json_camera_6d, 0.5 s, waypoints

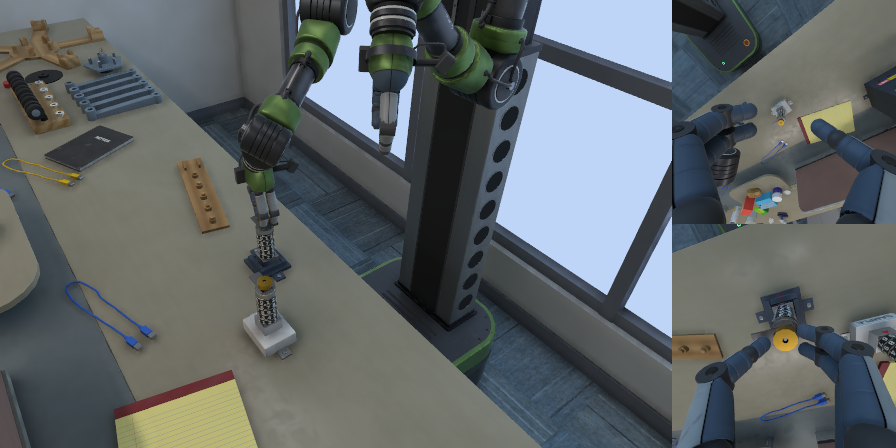R -158 -16 1140, -1 78 63, 44 57 -70, 30, tips 0 -24 146, 12 23 147, -12 23 147. L 71 -126 776, -1 77 63, -6 63 -77, 55, tips 0 37 134, 12 -35 135, -12 -36 135. Base. Camera 848, 1 -78 -63
{"right": {"position": [-0.158, -0.016, 1.140], "rotation": [0.898, -0.271, 0.347, 0.440, 0.567, -0.697], "gripper": 0.030, "thumb": [0.000, -0.024, 0.146], "index": [0.012, 0.023, 0.147], "middle": [-0.012, 0.023, 0.147]}, "left": {"position": [0.071, -0.126, 0.776], "rotation": [0.998, 0.050, -0.039, -0.062, 0.630, -0.774], "gripper": 0.055, "thumb": [0.000, 0.037, 0.134], "index": [0.012, -0.035, 0.135], "middle": [-0.012, -0.036, 0.135]}, "base": [0.000, 0.000, 0.000]}

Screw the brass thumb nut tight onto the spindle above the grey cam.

{"right": {"position": [-0.159, -0.015, 1.140], "rotation": [0.011, -0.629, 0.777, 1.000, 0.016, -0.001], "gripper": 0.030, "thumb": [0.000, -0.024, 0.146], "index": [0.012, 0.022, 0.146], "middle": [-0.012, 0.023, 0.147]}, "left": {"position": [0.070, -0.126, 0.776], "rotation": [0.998, 0.050, -0.039, -0.062, 0.630, -0.774], "gripper": 0.055, "thumb": [0.000, 0.037, 0.134], "index": [0.012, -0.035, 0.135], "middle": [-0.012, -0.036, 0.135]}, "base": [0.000, 0.000, 0.000]}
